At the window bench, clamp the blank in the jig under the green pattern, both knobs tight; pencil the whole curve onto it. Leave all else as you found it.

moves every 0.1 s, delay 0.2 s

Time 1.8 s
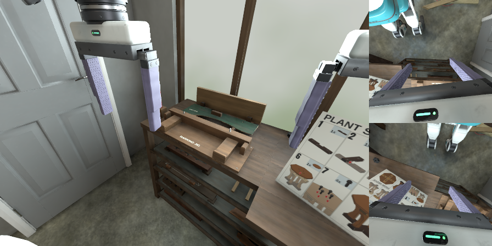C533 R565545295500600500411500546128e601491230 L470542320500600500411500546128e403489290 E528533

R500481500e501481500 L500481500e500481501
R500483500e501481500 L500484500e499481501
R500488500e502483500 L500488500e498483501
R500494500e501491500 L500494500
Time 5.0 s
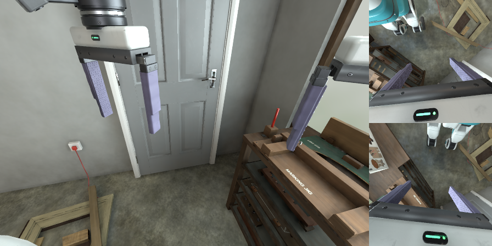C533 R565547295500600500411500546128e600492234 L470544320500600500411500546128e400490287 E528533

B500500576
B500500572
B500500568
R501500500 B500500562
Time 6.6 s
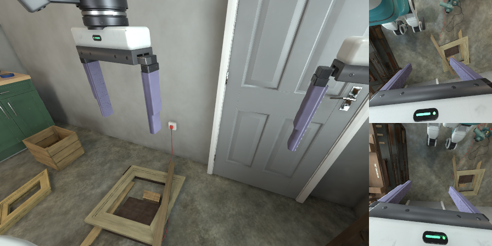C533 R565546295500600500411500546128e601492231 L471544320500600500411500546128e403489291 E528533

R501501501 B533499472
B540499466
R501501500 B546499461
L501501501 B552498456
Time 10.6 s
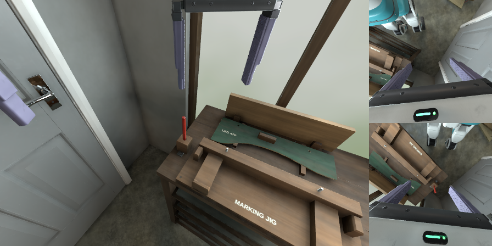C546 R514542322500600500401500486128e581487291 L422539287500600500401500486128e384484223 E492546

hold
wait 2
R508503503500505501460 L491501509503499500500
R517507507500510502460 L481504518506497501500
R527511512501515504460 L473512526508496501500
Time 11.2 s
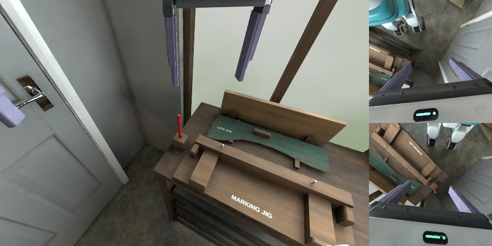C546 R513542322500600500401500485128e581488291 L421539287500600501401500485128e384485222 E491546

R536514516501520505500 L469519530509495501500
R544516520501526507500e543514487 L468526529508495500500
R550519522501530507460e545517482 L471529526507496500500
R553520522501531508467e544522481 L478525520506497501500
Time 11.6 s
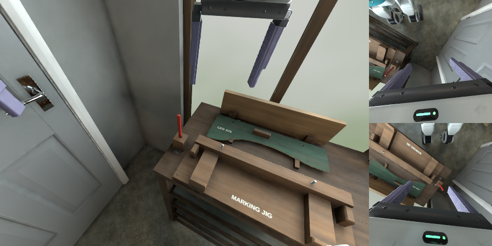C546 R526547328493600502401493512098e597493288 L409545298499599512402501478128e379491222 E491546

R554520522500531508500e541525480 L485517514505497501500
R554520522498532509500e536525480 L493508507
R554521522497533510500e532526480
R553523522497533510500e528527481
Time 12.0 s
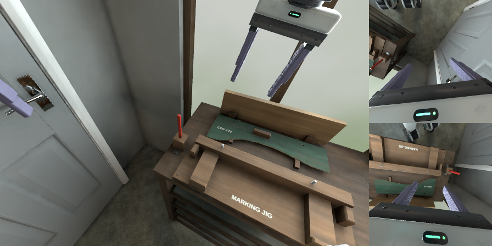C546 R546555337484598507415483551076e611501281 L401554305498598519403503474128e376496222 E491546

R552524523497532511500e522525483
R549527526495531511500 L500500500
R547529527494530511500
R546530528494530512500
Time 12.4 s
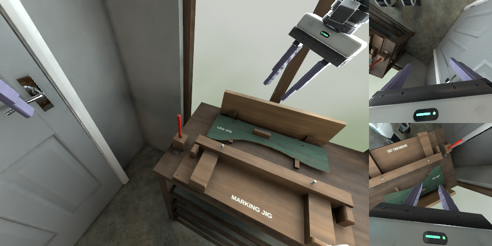C546 R572566348471595514460475588055e625514272 L400555306497598520404503474128e376496222 E491546

R545531529494530512500
R544531528492529512500
R542529527492527512500
R536525525493523511500
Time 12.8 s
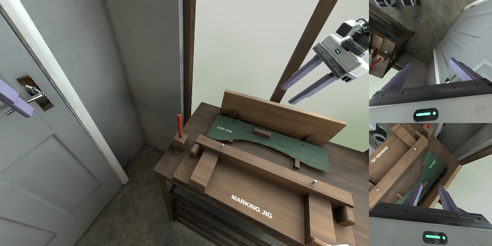C546 R592580361461590519507483598055e626522274 L400555306497598520404503474128e376496222 E491546

R529521521494519509500
R521515515496514506500
R514509510498509504500
R507504505499505502500
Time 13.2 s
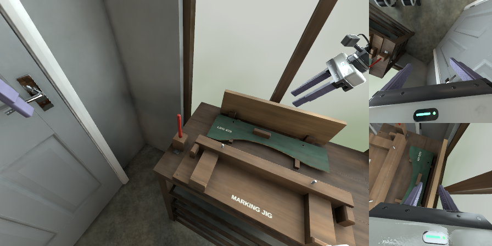C546 R607590370454586523540498591055e621527283 L400555306497598520404503474128e376496222 E491546

hold
R499500501
hold
hold
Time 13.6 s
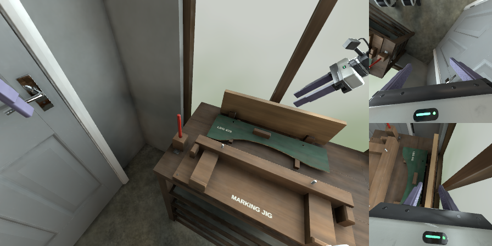C546 R610592372453585524546500589055e620528284 L400555306497598520404503474128e376496222 E491546

hold
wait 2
R495509503
R489518505
R485525507
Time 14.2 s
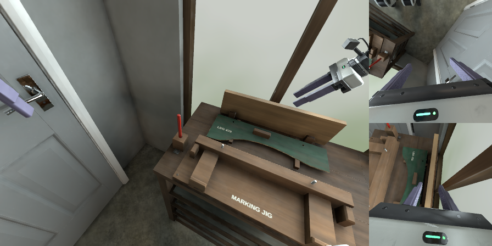C546 R610592372453585525546500589055e620528285 L400555306497598520404503474128e376496222 E491546

R484528508501500500500
R484529508
R485526508
R488521507
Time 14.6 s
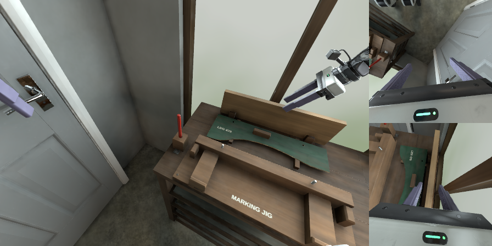C546 R603603375453585525546500589055e618533287 L400555306497598520404503474128e376496222 E491546

R490517505
R492515504
R493513504
R496508502
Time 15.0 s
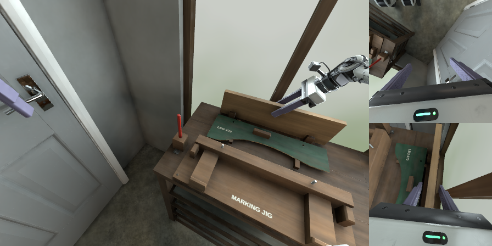C546 R598612378453585525546499589055e615537290 L400555306497598520404503474128e376496222 E491546

hold
R500500500
R500500500500499499460
R500500500500499499460
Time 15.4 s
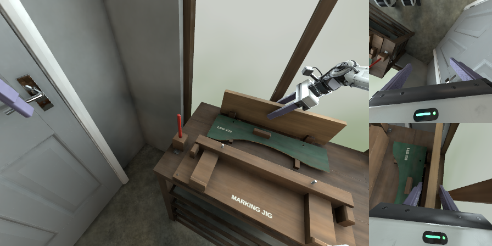C546 R597615379453585525546499589055e614538291 L400555306497598520404503474128e376496222 E491546

R500500500500500500460
hold
R500500500500500500460
R500500500500500500472
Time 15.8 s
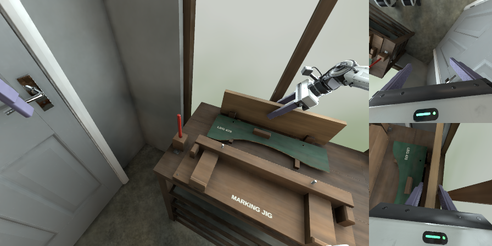C546 R597615379453585525546499589039e614538291 L400555306497598520404503474128e376496222 E491546

hold
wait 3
R500487500
R499474499
R497460499
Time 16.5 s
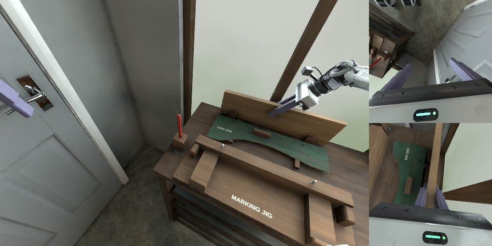C546 R597614378454585524546499589022e614537290 L400555306497598520404503474128e376496222 E491546

R494456498502499501500
R488463496506496500500e513481486
R481472496511493499500
R471478493515489499500
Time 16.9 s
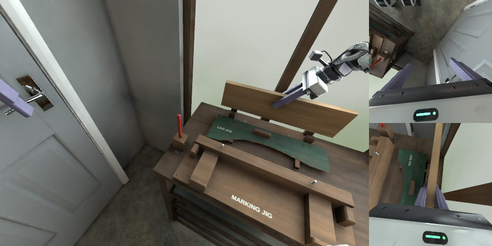C546 R594599378454585527544496590022e618529286 L400555306497598520404503474128e376496222 E491546

R462478492518487498500
R458479491520486498500
R457479490520486498500
R457480489520486498500
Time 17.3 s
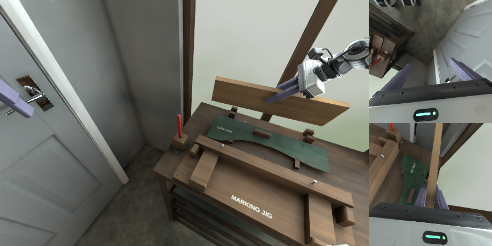C546 R579591375451578539526470592022e626528275 L400555306497598520404503474128e376496222 E491546

R457479490520486498500
R457480489520486500500e505503491
R457479489520486502500e504501492
R457479489520486503500e503505495
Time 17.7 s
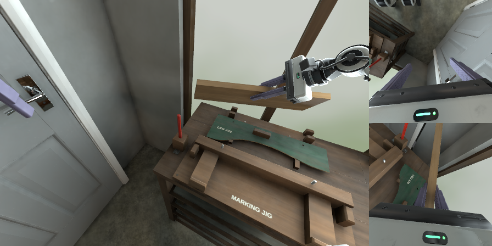C546 R560583370443565550506443582022e630529269 L400555306497598520404503474128e376496222 E491546

R458478489520486503500e501508499
R457479489520487503500e500506501
R458479489520487504500
R462481489519488503500
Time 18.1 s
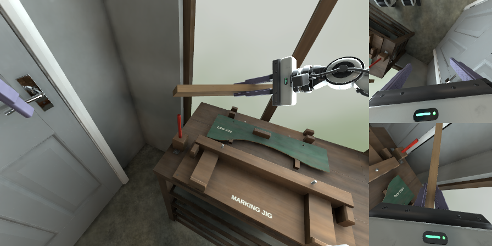C546 R543576366431549553495423564022e631531268 L400555306497598520404503474128e376496222 E491546

R468483490516490503500
R476487493512493502500
R484491495508495502500
R492493497505497501500
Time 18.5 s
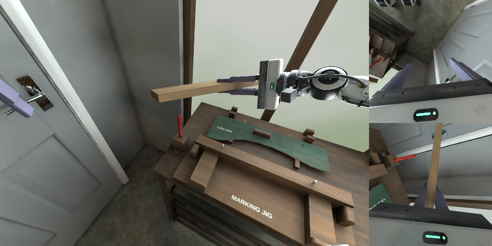C546 R526568361419532550489409540022e629536271 L400555306497598520404503474128e376496222 E491546

hold
hold
hold
B499500499
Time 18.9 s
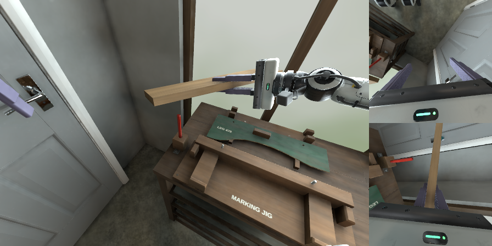C546 R524567361418530549488408536022e629537272 L400555306497598520404503474128e376496222 E491546

B492500491
B479500476
R502497498501501501500 L501498498 B464501459
R503496496 L502497497 B452502446
R502496496 L502498498 B444503437
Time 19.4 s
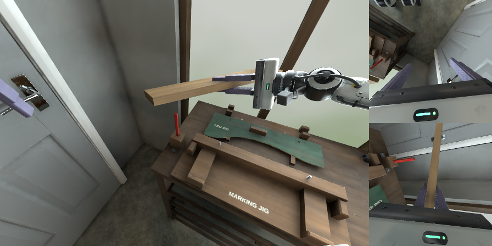C546 R524568360418530548488408537022e629537271 L400555306498598519404503474128e376496221 E491546

B441504434
R500496499502500501500 B443504435
R499497499 B449503441
L499501500 B459502452
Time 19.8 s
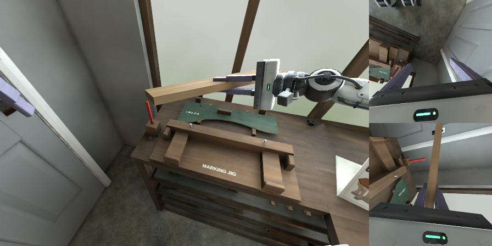C546 R525567361418529549489408537022e631537265 L400555306497598519404502474128e376495223 E491546

B472501467
R497498501 L498501501 B487501484
R496498502501499500500 L497501500
hold
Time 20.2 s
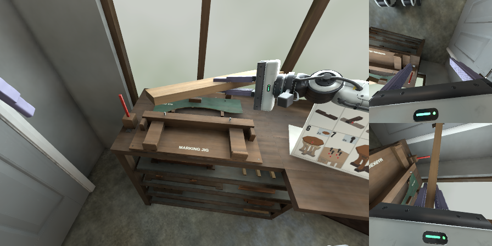C546 R525567361418528550490407536022e629537271 L400555306497598520404502474128e376496223 E491546

hold
L501499499
hold
hold
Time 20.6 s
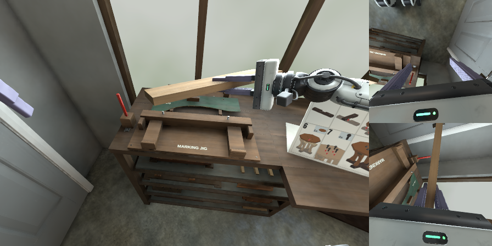C546 R524567361418529549489407536022e629537271 L400555306497598520404503474128e376496222 E491546

R499498499
hold
hold
R495508498504504501500
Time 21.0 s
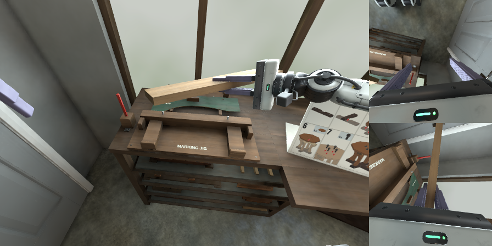C546 R524567361418529549489407536022e629537271 L400555306497598520404503474128e376496222 E491546

R489518496507508501500
R481528493509512502500
R477532492511514502500
R475538490512515502500
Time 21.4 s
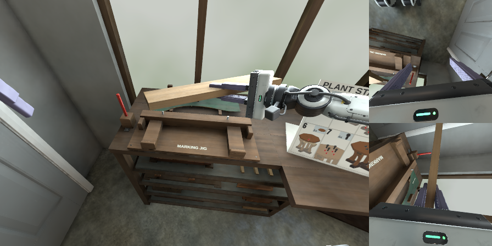C546 R520576360425523562495404529022e628538274 L400555306497598520404503474128e376496222 E491546

R476540490513515501500
R478539490513516500500e459543535
R480538491513515499500e454545530
R485533493511512499500
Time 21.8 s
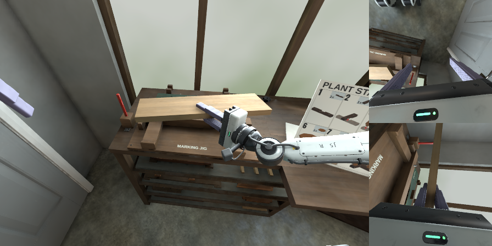C546 R511592356441511580501401514022e619548284 L400555306497598520404503474128e376496222 E491546

R491528495508509499500
R496524497
R496523497
R498522499501500499500
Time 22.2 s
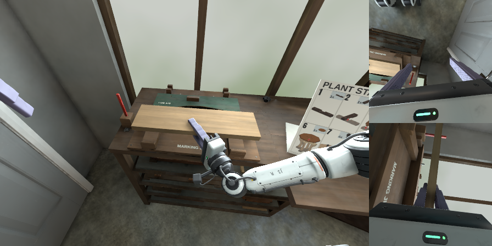C546 R505607353457500590501400500022e600567293 L400555306497598520404503474128e376496222 E491546

R499519499
R501511499
hold
hold
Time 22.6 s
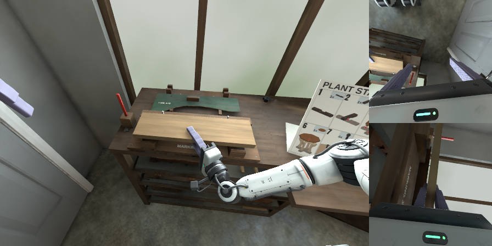C546 R505617353457500590500400500022e596574292 L400555306497598520404503474128e376496222 E491546

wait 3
R500497500
hold
R500497500
hold
hold
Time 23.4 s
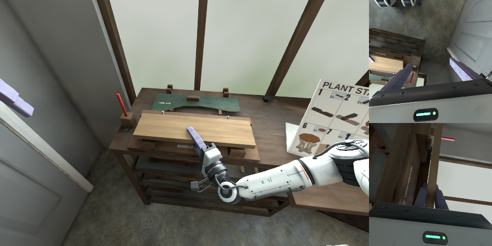C546 R505617353457500590500400500022e596574292 L400555306497598520404503474128e376496222 E491546

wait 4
R500499500502500500500
R499501501
R499502502
R500503502
R500503501502500500500
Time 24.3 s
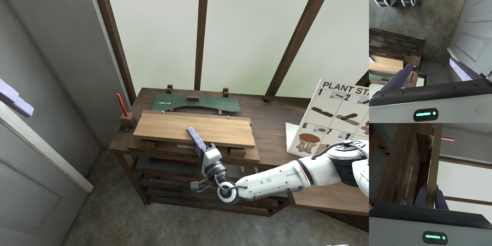C546 R505618353457500590500400500022e595574292 L400555306497598520404503474128e376496222 E491546

R500503500
R500503501
R500503500
R500503500
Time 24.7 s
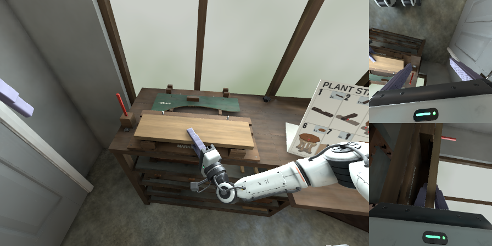C546 R505620354457499590500400499022e594575292 L400555306497598520404503474128e376496222 E491546

R500503500
R500504500
R500504500
R500502500501500499500
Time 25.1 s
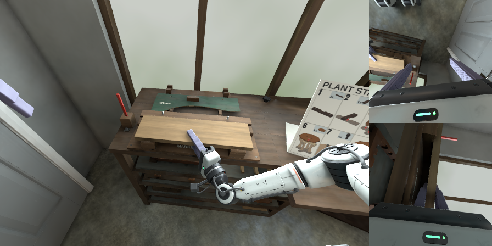C546 R505622354457499590500400499022e593577292 L400555306497598520404503474128e376496222 E491546

hold
hold
R500499500
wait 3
R500500500500500500511
hold
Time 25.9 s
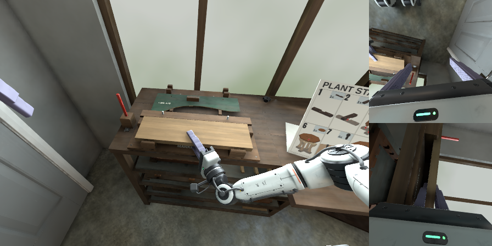C546 R505623354457500590500400499022e593577292 L400555306497598520404503474128e376496222 E491546

hold
hold
R501501499
R505501489
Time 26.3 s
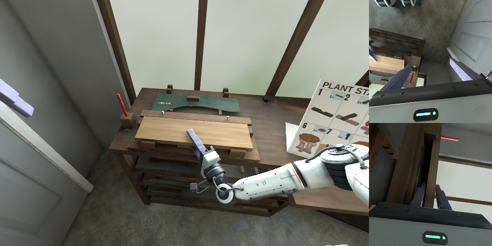C546 R505623354457499590500400499033e593577292 L400555306497598520404503474128e376496222 E491546

R511501476
R516501466
R518500461
R516488465
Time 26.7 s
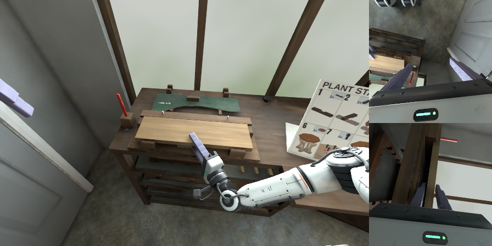C546 R508623347457500590500400500033e596577290 L400555306497598520404503474128e376496222 E491546

R513473472501500500540e520488493
R509460486499501502540e519481498
R504454500496502504540e517478501
R502461512489504509540e512479503
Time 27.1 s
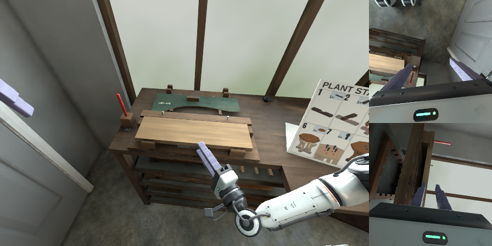C546 R515613333457500590501400501033e606573285 L400555306497598520404503474128e376496222 E491546

R501473520481507515540
R500479527475509519540
R499481532472511521526
R499480534472514522500
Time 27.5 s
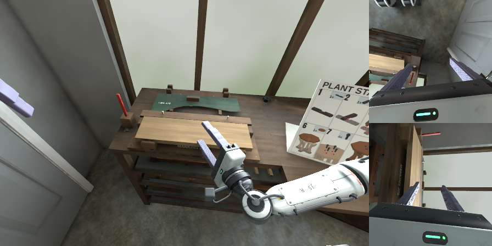C546 R516599341465517592521406526095e610564287 L400555306497598520404503474128e376496222 E491546

R500480533473516522500
R500482530475518520500
R500484527477518518500
R500487523480516515500
